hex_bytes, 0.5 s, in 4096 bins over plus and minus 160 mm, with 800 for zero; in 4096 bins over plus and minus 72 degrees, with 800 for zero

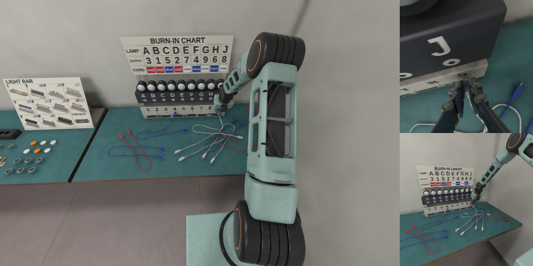R 122 639 718, -2 88 48, 100 0 5, 11. Camera 708, 0 77 64, 100 0 0

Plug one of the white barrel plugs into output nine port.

80D8088127FF7F57FFF5E
